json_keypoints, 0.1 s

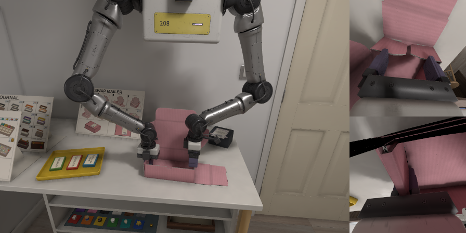R 105 -136 820, 0 0 -100, 18 98 0, 9. L 138 71 879, -3 1 -100, 99 -16 -3, 84. Base. Camera 911 -59 1401, -92 5 -38, 4 100 3
{"right": {"points": [105.4, -136.1, 940.4, 102.4, -150.2, 820.4, 107.7, -121.5, 820.5]}, "left": {"points": [140.8, 70.1, 998.6, 188.7, 62.9, 877.2, 86.5, 79.3, 880.1]}, "base": [0.0, 0.0, 0.000]}

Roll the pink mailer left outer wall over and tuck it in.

{"right": {"points": [105.2, -137.6, 935.4, 102.3, -150.9, 815.4, 107.3, -123.7, 815.5]}, "left": {"points": [141.6, 71.3, 989.4, 188.0, 63.8, 867.1, 84.6, 80.9, 871.8]}, "base": [0.0, 0.1, 0.000]}
